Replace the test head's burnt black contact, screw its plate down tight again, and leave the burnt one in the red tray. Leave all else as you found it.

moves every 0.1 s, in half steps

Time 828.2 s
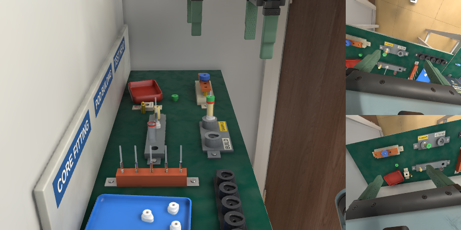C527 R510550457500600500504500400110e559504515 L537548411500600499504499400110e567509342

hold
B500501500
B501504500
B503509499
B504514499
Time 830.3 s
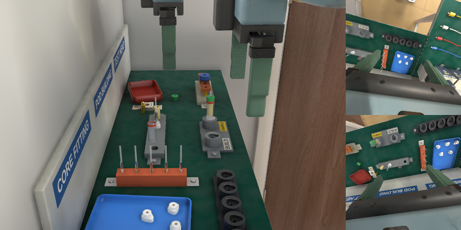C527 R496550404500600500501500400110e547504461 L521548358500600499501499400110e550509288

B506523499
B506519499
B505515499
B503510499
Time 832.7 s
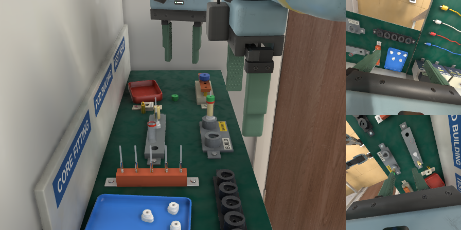C527 R503558425500600500406500534044e558512478 L519548348500600499501499400110e547509278

R515512549500604500500
R514514547500604500500
R514514547500606500500
R514514547500606500500
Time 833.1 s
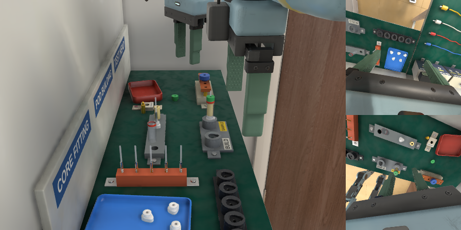C527 R506561436500600500457500590044e564515485 L519548348500600499501499400110e547509278

R515512549500606500500
R515514549500606500500e531500531
R514514547500604500500
R514512547500604500500
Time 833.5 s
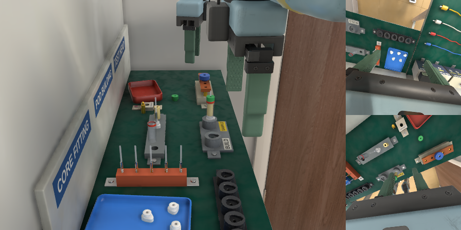C527 R510564446500600500534500594044e571516492 L519548348500600499501499400110e547509278

R515512549500606500500
R515514551500606500500
R517514553500604500500
R517516553500604500500
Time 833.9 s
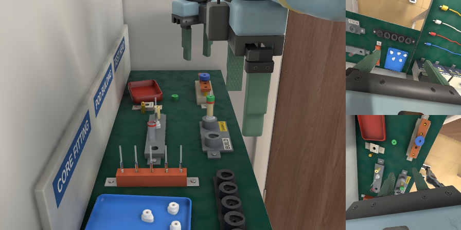C527 R513567457500600500591500542044e578517497 L519548348500600499501499400110e547509278

R515516555500606500500
R517516557500606500500
R518516559500604500500e536490523
R518520559500602500500
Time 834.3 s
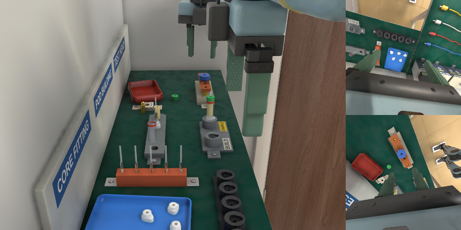C527 R517571469500600500594500465044e586516502 L519548348500600499501499400110e547509278

R514528543500586500500
R508534523500566500500
R503522510500536500500
R500508502
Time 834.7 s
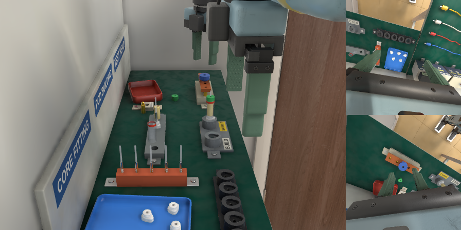C527 R519576476500600500566500425044e590517504 L519548348500600499501499400110e547509278

hold
hold
R502518502500500500494
R502538504
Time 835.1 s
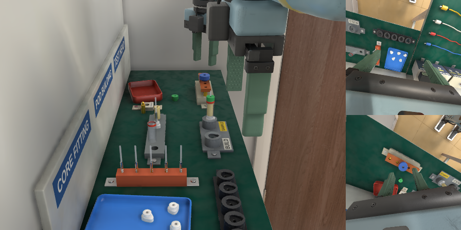C527 R519578476500600500566501425043e590517504 L519548348500600499501499400110e547509278

R502548504
R500546502
R500534498
R500522498
